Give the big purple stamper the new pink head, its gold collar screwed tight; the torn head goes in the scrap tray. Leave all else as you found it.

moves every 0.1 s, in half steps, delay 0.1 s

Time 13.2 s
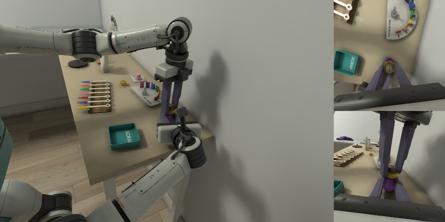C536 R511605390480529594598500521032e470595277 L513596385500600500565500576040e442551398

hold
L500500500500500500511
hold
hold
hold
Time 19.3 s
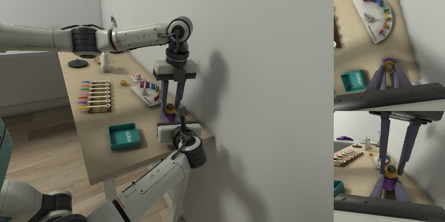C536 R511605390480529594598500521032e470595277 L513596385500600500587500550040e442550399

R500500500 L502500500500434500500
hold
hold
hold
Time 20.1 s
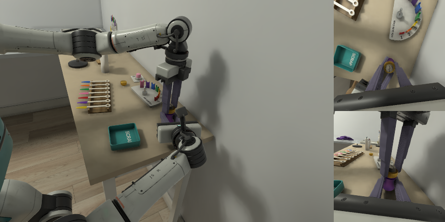C536 R511605390480529594598500521032e470595277 L513596385500600500561500580048e442550398

hold
hold
L500500500500526500500
L500500500500570500500
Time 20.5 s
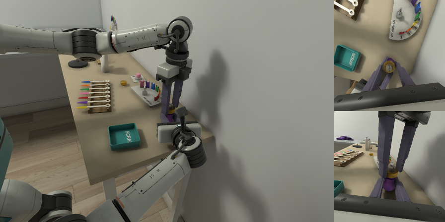C536 R511605390480529594598500521032e470595277 L513596385500600500566500575051e442550398

L500500502500600500500
L498502500500608500500
L500500500500610500500
L500498500500610500500
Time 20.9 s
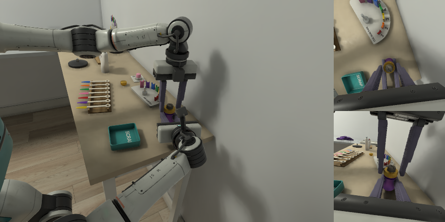C536 R511605390480529594598500521032e470595277 L513596385500600500600500506051e442548400

L500500500500610500500
L500502500500610500500
L500500500500610498500
L500498500500612498500e500500504
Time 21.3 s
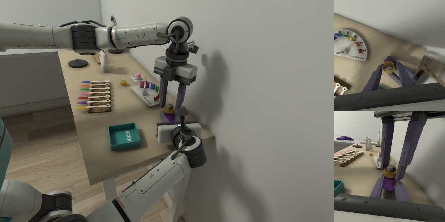C536 R511605390480529594598500521032e470595277 L513596385500600500572500430051e441546401

L500500500500612500500
L500502500500610502500
L500500502500610500500
L500500500500610500500
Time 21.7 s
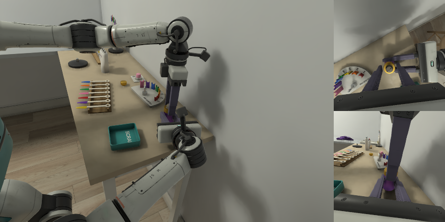C536 R511605390480529594598500521032e470595277 L513596385500600500496500400051e441545401

L500500500500610500500
L500498500500610500500
L500500500500610500500
L500500500500610500500
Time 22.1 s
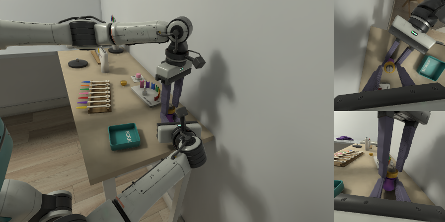C536 R511605390480529594598500521032e470595277 L513596385500600500423501436051e441543402

L500500500500610500500
L500500500500610500500
L500500500500612502500
L500500500500612502500
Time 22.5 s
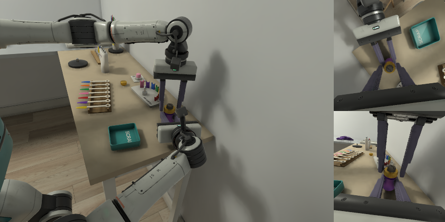C536 R511605390480529594598500521032e470595277 L513596385500600500401500514051e441541402

L500500498500586500500
L500500500500540500500
L500500500500510500500
L500500500
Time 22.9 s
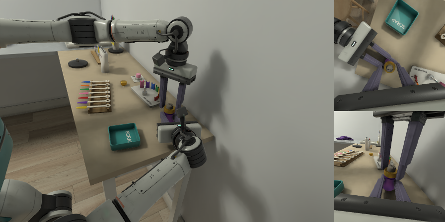C536 R511605390480529594598500521032e470595277 L513596385500600500414500551051e441541402

hold
L500500500500498500460
L500500500500500500460
L500500500500500500460
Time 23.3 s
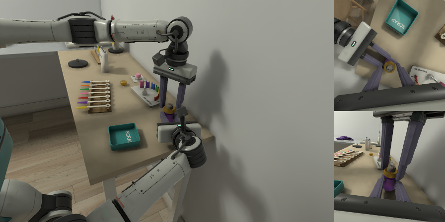C536 R511605390480529594598500521032e470595277 L513596385500600500414500550045e441541403

L500500500500500500460
L500500500500500500490
L500500500500500500490
L502500500500474500490e502508496
L502500500500430500500
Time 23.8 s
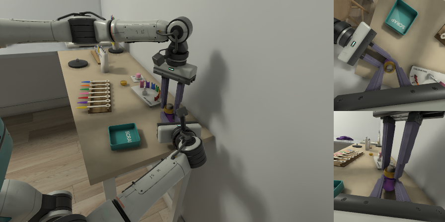C536 R512605390480529594598500521032e470595277 L513596385500600500410500544040e441541402

L500500500500400500500
L500500500500390498500
L500500500500390498500
L502500500500390500500
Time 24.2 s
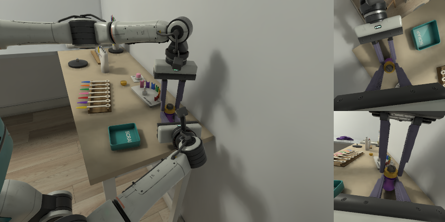C536 R512605390480529594598500521032e470595277 L513596385500600500405500467040e441542402

L502500500500390500500
L502500500500390498500
L500500500500388498500e502510500
L502500500500388500500
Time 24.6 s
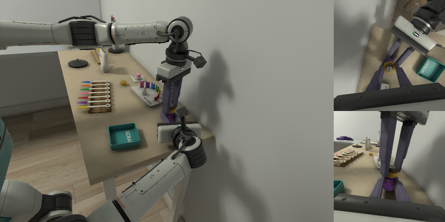C536 R512605390480529594598500521032e470595277 L513596385500600500461500408040e441544402

L502500500500390500500
L502500500502390498500
L500500500502388498500
L500500500500388500500
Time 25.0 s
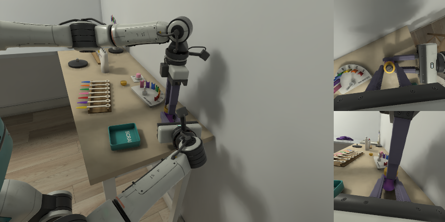C536 R512605390480529594598500521032e470595277 L513596385500600500542500409040e441545401

L502500500500390500500e503512492
L502500500500390500500
L502500500500390500500
L500500500500390500500
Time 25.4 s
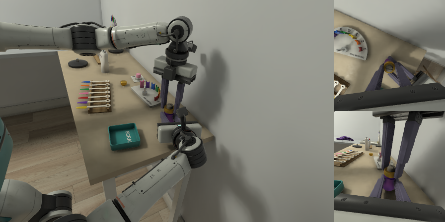C536 R512605390480529594598500521032e470595277 L513596385500600500595500470040e442547400

L500500500500388500500
L500500500500388500500
L502500500500390500500
L502500500500390500500
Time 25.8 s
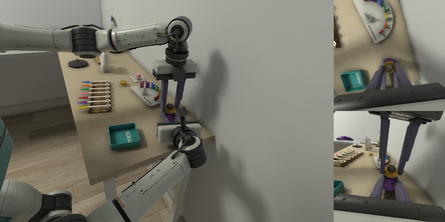C536 R512605390480529594598500521032e470595277 L513596385500600500586500551040e442549399

L502500500500414500500
L500500500500458500500
hold
hold
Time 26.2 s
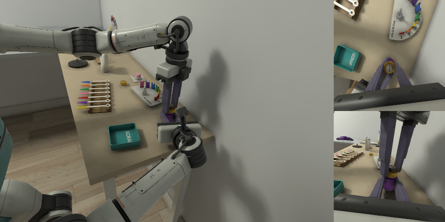C536 R512605390480529594598500521032e470595277 L513596385500600500560500580040e442549399

L500500500500500500511
hold
hold
hold
L500500500500508500500
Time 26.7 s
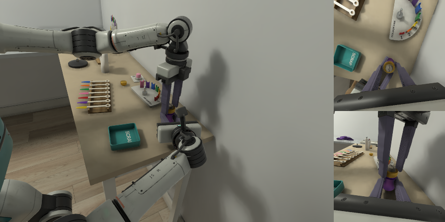C536 R511605390480529594598500521032e470595277 L513596385500600500560500580051e442549399

L500500500500548500500e500504498
L500500500500588500500
L500500498500606500500
L500500500500610500500
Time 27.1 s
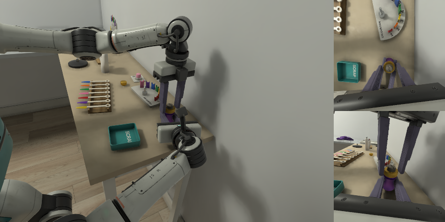C536 R511605390480529594598500521032e470595277 L513596385500600500593500537051e442549399

L500500500500612500500
L502498502500612500500
L500500502500610500500
L500500500500610500500
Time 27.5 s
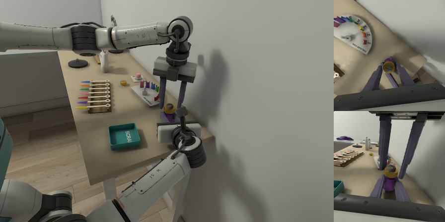C536 R511605390480529594598500521032e470595277 L513596385500600500590500456051e442546400

L500500500500612498500
L500500500500612498500
L500500500500610500500
L500500500500610502500
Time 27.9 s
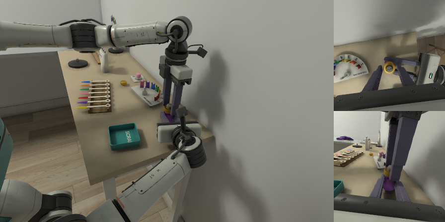C536 R511605390480529594598500521032e470595277 L513596385500600500527500404051e441545401

L500500500500610500500
L500500500498610500500
L500500500500612500500e502498500
L500500500500612500500
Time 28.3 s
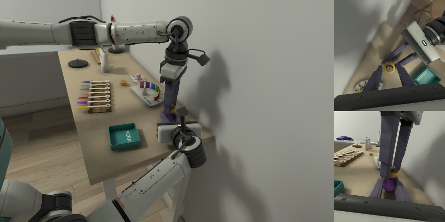C536 R511605390480529594598500521032e470595277 L513596385500600500447500416051e441543402

L500500500500610500500
L500500502500610500500
L500500500500612500500
L500498500500612500500
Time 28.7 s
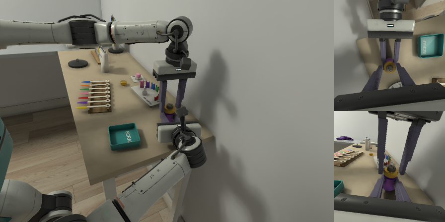C536 R511605390480529594598500521032e470595277 L513596385500600500401500483051e441542402

L500500500500610500500
L500500498500602500500
L500500500500564500500
L500500500500524500500
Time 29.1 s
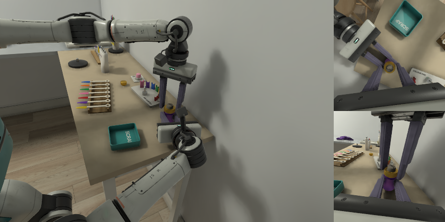C536 R511605390480529594598500521032e470595277 L513596385500600500413500550051e441541403

L500500500
hold
L500500500500498500460
L500500500500498500460
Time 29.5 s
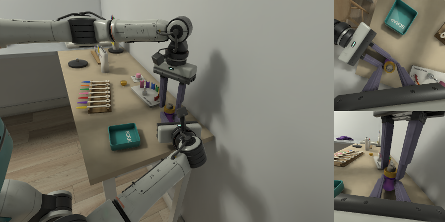C536 R511605390480529594598500521032e470595277 L513596385500600500414500551051e441541403

L500500500500500500460
hold
L500500500500500500460
L500500500500500500490
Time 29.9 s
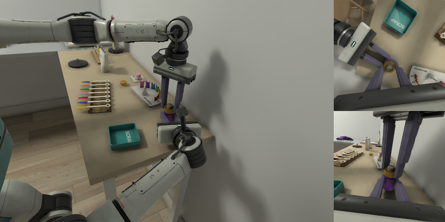C536 R512605390480529594598500521032e470595277 L513596385500600500414500551040e441541403

L500500500500492500490
L500500500500454500490
L502500500500412500500
L502500500500392500500e503510494
L500500500500390500500
